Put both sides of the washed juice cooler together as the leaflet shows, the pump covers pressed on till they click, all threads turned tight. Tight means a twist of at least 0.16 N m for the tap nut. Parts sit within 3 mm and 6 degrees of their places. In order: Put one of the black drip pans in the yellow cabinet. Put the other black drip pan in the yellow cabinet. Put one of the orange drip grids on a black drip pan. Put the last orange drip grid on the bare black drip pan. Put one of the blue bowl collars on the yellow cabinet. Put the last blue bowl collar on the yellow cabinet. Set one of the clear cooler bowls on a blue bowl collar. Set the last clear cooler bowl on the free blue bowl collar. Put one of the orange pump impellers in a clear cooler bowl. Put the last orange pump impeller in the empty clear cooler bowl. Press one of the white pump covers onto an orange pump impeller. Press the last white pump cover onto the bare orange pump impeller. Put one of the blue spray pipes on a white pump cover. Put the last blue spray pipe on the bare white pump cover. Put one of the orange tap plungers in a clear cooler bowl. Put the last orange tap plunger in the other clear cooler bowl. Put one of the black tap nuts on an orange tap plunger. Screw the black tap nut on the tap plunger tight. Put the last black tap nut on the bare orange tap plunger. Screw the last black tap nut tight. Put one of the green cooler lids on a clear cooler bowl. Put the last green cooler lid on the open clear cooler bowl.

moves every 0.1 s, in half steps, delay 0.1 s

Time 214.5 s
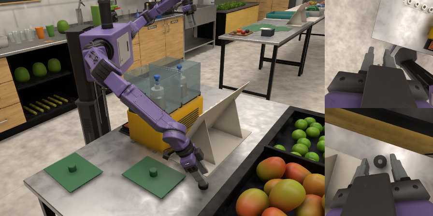C527 R531675437549587490479500402054e446582482 L553577696524596483443500418025e474567736

R500536500
R500528500
R500518500
hold
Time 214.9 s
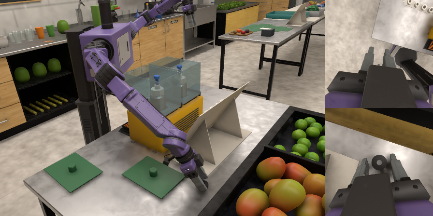C527 R531680437549587490479500402054e448585483 L553577695524596483443500418025e474567736

hold
hold
hold
R498500499499500502460
R500500500499500502460
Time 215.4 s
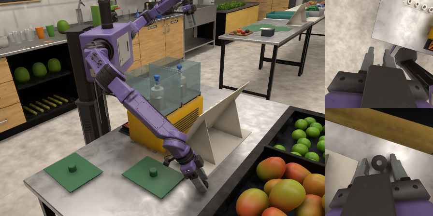C527 R531681437549587490479500402053e448586483 L553577696524596483443500418025e474567736

R500500500500500500461
hold
R500496500
R498480499
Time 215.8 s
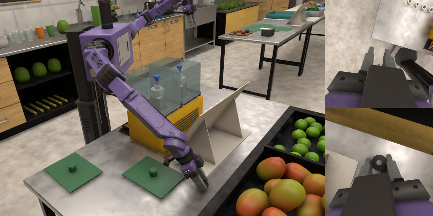C527 R531681437548587490479500402037e448585483 L553577696524596483443500418025e474567736

R500460500
R500426500
R500396503
R500372503e451428487
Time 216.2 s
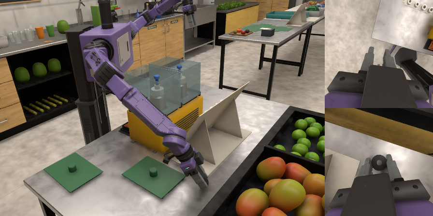C527 R531674437549587490479500402037e445579481 L553577695524596483443500418025e474567736

R499358504e444430489
R496350505e441440489
R498346506
R496346507499498502500
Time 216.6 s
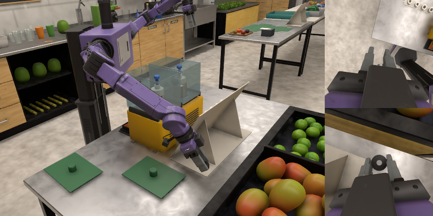C527 R531652437549587489479500402037e436569480 L553577696524596483443500418025e474567736

R496346510499494502500
R495346515499488502500
R494348519500484500500
R492358528502478501500
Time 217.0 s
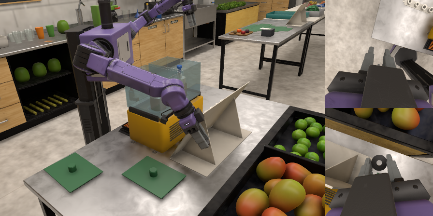C527 R531628439549587491482499402037e429563480 L553577696524596483443500418025e474567736

R490370539502476501500e472482502
R490388560500472500500
R491404584500472500500
R495416607500470500500e471506496
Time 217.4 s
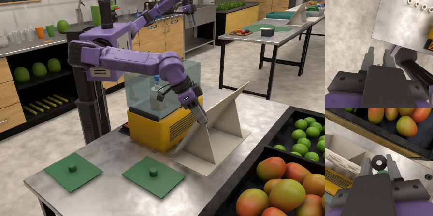C527 R530609446550587497495500400037e424560480 L553577695524596483443500418025e474567736

R499422623502468501500e483514496
R504426636502466501500e493514496
R508430641500466500500e503502500
R511434644500466500500e509484505
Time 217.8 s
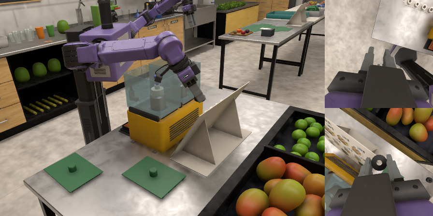C527 R530597464550587505511500401037e422562479 L553577696524596483443500418025e474567736

R511436647500466500500e515468510
R511436647502464501500e522456514
R512438648502464501500e527450518
R512440648502466501500
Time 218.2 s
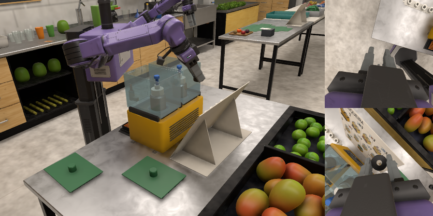C527 R532587486548587514529500404037e424556481 L553577695524596483443500418025e474567736

R514442649500466500500
R513444651500470500500
R513450651500476500500
R514456652502484501500
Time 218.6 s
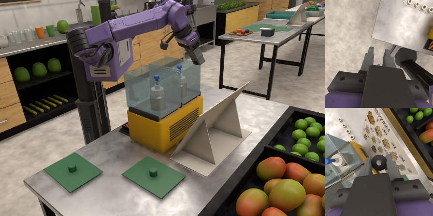C527 R535578509544587521545499410037e430547486 L553577695524596483443500418025e474567736

R514464652503490500500e543444542
R516474653e545446546
R515484648e545450549
R515502632e542458547
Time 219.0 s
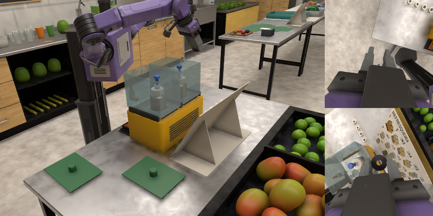C527 R538572532543587524549500413037e437538493 L553577696524596483443500418025e474567736

R512520611e537470540
R507534577e527484524
R505540546e519496511
R502532523
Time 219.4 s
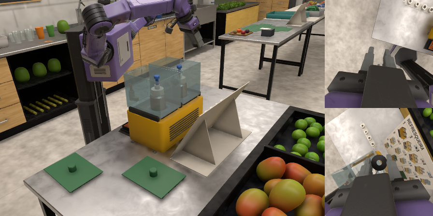C527 R540575549543587524550500413037e442534498 L553577696524596483443500418025e474567736

hold
hold
hold
hold
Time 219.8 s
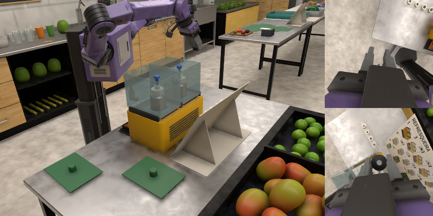C527 R540578551543587525550500413037e442534498 L553577696524596483443500418025e474567736

hold
B499500499
B494500493
B484500480
R496498499 L496498499 B471501464
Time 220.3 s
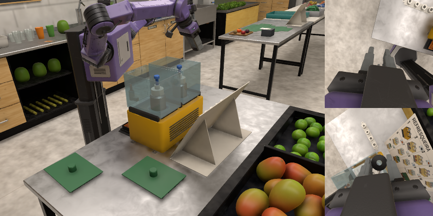C527 R538578550543587524549500413037e437534498 L553578694524596483442500419025e474567735

R490494496 B459502449
L490494494 B450503438
R490496496 B444504431
R494498500 B439504426
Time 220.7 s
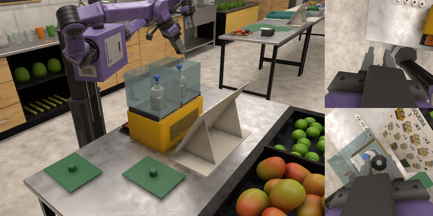C527 R509578536547587518535500406037e398534501 L546577677521596480430500428025e475566729

B437504424
B438504425
B442504428
B447504436
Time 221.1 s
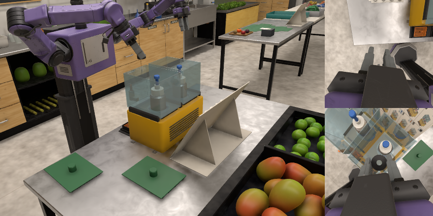C527 R465578525550587507514500401037e349534514 L532577654516596475416500445025e474566720

R504502498499500502500 B455503447
B466502461
R507502501 L506502502 B478501475
R510502501 L509504502 B490501489
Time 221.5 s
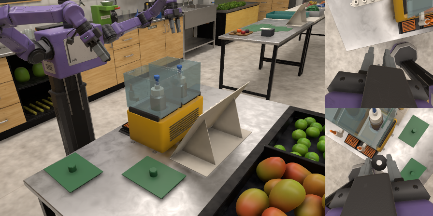C527 R434577524550587499499500400037e323534528 L519577641513596473409500458025e472566716

R511504499 L507504501
hold
hold
hold
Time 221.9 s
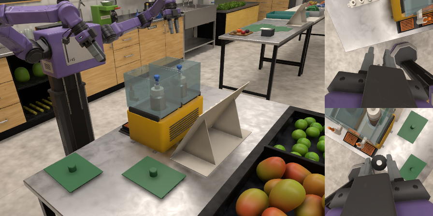C527 R434578524549587499498500400037e323534528 L520578641512596473409500459025e472567716

hold
R508506515 B500500500
R522516530
R538530557
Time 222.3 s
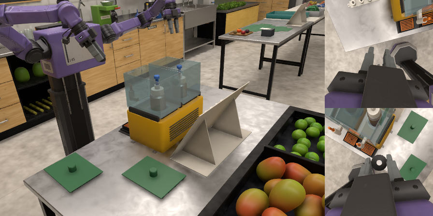C527 R434578525550587499498500400037e324533529 L519577641512596473409500459025e472567716

R550540577
R558546589500498500500
R566552592e577482521
R573558587501496498500
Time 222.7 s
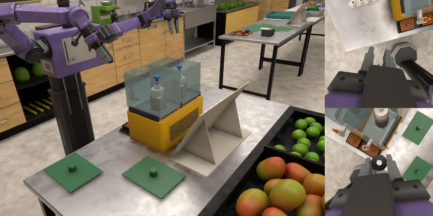C527 R442584536549587499498499400037e333529532 L519577641512596473409500459025e472567716

R577566582
R569584570
R557600557
R537610540501498498500e569514509
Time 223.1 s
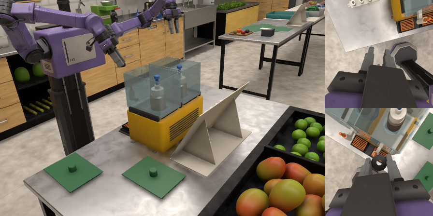C527 R454595548549587500500500400037e348528535 L519577641512596473409500459025e472567716

R523608525e556520503
R511592512
R503572505
R502544501
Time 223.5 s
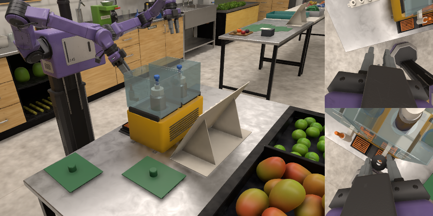C527 R458611552549587500500500400037e355531536 L519577641512596473409500459025e472567716

R499522502
hold
hold
hold
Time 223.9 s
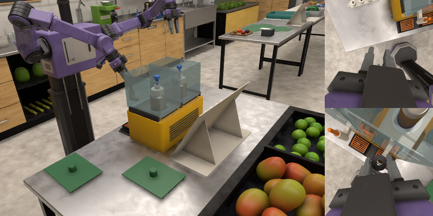C527 R458615552550587500501500400037e356532536 L519577641512596473409500459025e472567716

hold
R501500498
R503500497
R504504495
R503508497
